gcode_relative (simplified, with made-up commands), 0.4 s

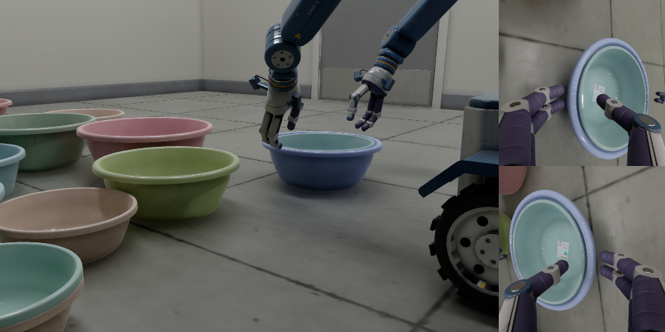R 687 -305 150, 25 43 -87, -9 -88 -47, 43, tips 0 -28 145, 12 33 146, -12 33 146. L 717 -14 149, 34 -50 -80, -9 -86 50, 45, tips 0 29 145, 12 -33 146, -12 -33 147. Camera 70 878 330, 63 -75 -23, -77 -64 0

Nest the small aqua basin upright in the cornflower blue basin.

T1 G91 G1 X-30.7 Y-36.2 Z58.4 A0.0 B0.0 C0.0 S49.7
T1 M100 (thumb) 0.0 -1.7 -0.1
T2 G91 G1 X-21.8 Y35.9 Z57.8 A0.0 B0.0 C0.0 S49.6
